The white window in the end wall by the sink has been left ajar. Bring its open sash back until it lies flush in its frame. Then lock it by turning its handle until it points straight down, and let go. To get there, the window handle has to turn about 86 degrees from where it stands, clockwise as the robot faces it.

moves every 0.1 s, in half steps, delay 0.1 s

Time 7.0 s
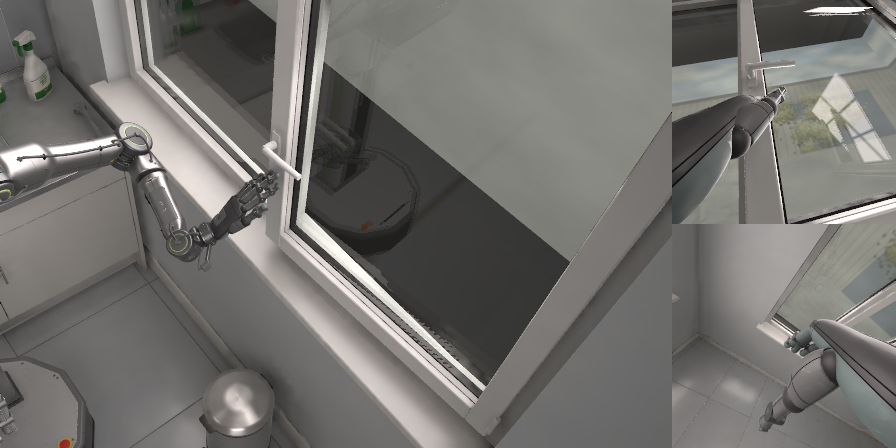C551 R407717344500600500566500425114t518487647i525624648m505625649r485625645l467623622e324716378 L501839528595523522484594471033t566377588i531334621m505318622r479327616l453354601e395830575

L540498541497498497500
L534498533
L525498526499500498500
L520498523499500498500
L518498518
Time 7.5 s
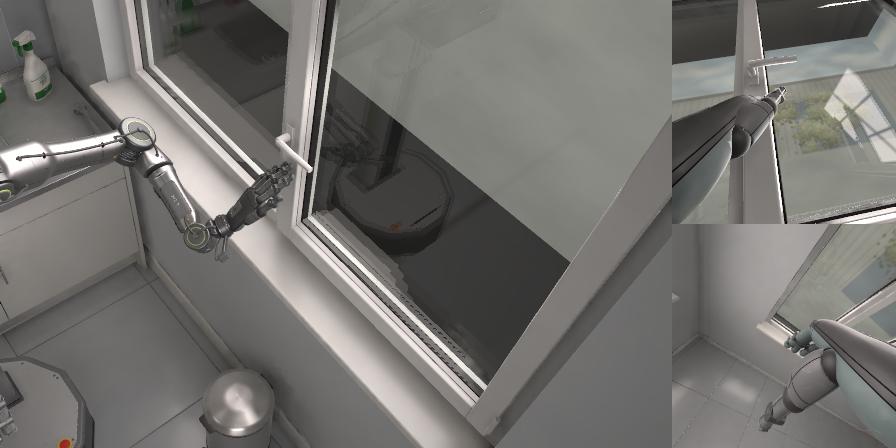C551 R407717344500600500566500425114t518487647i525624648m505625649r485625645l467623622e324716378 L508839535595521522486594469033t566377588i531334621m505318622r480327615l453354601e397827575

L514498517498502499500r499501501
L511498514r497502502
Lr496502503
R494500507 L508500509m498500499r495502503
Lr494502503
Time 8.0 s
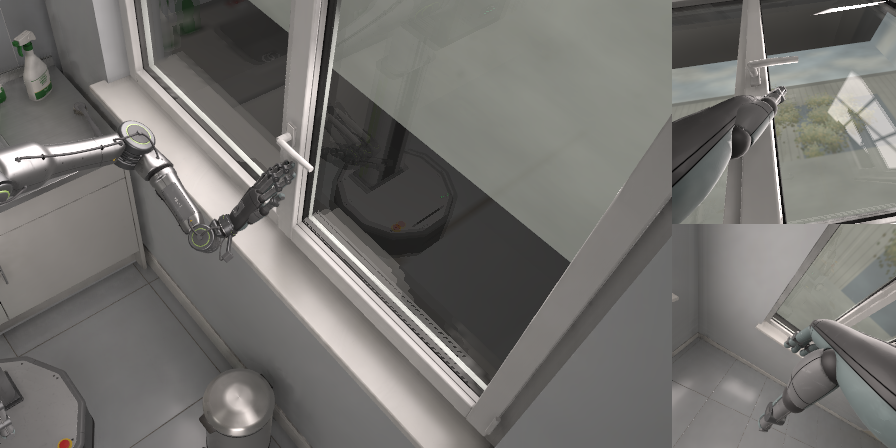C551 R407717344500600500566500425114t518487647i525624648m505625649r485625645l467623622e324716378 L509839536596518523490595470033t566377588i531334621m507318622r483327615l453354601e397829574

Lr493503503
Lm497500501
L498494499m497501502r492503504
L491488489m497500501r491503504
R493502504 L477472466495504511500r491504504
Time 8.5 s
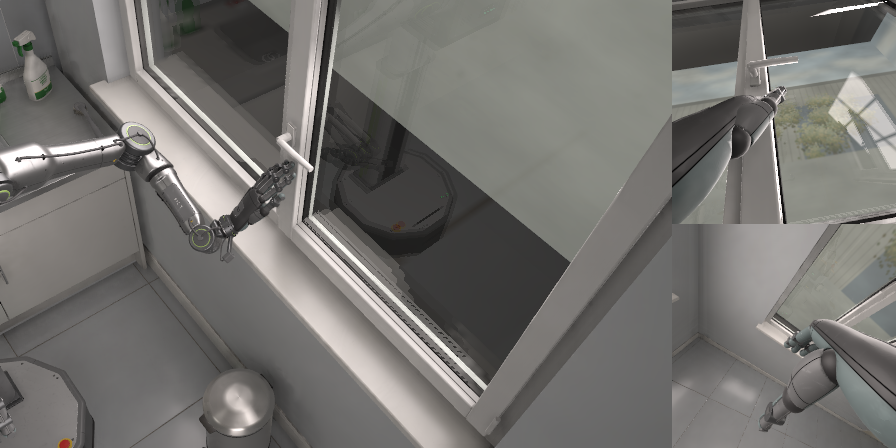C551 R407717344500600500566500425114t518487647i525624648m505625649r485625645l467623622e324716378 L509838536596518523490595471033t566377588i531334621m504318622r480327617l453354601e397829574

L464454439496502513500m499499499r492503502
L455432415499498518500m501500499r496505504
R490502499 L452412402501494523500m502500499r503498498
R489502497 L461392402502488528500m502500500r505496496
L473382410504484535500r505496495
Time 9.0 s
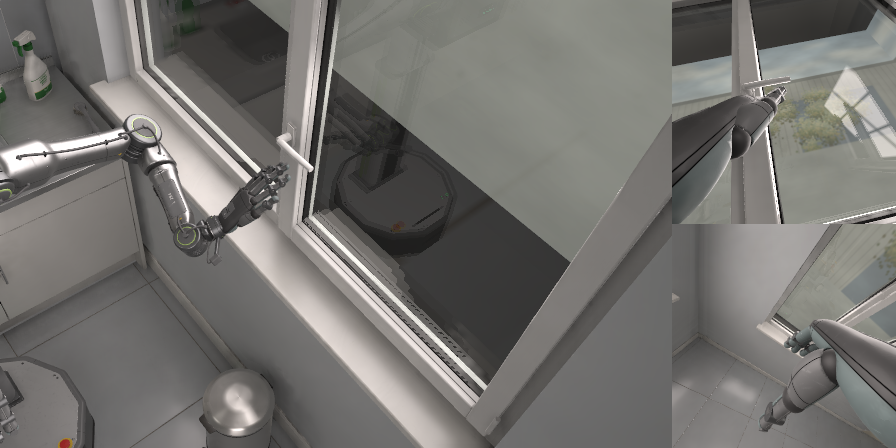C551 R407717345500600500566500425114t518487647i525624648m505625649r485625645l467623622e324717377 L503828523593527525481593469033t566377588i531334621m505317621r475331619l453354601e402822573

L487378431505482539500r503498498
L500382452506480543500
R493500504 L513392477507478546500
L523404499507478546500i501496495
L530428517506480542500
